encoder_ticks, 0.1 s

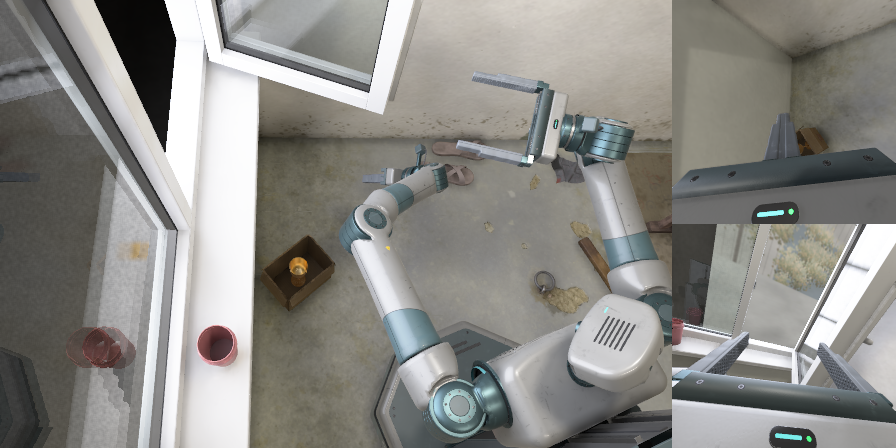R joints 84 19 -29 125 -121 78 23, 561 26 1175, 60 80 -7, 79 -57 24, 128. L joints 83 3 -116 74 -130 85 67, 756 74 535, 53 45 -72, -11 -80 -58, 0. Torso joints 427. Camera 147 537 2049, 31 -19 -93, -38 -92 7
3001,2269,1723,3466,669,2941,2314,128,2993,2086,734,2892,569,3016,2812,0,427

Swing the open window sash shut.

3001,2269,1723,3466,670,2941,2314,128,3048,2032,732,2843,605,3019,2656,0,427
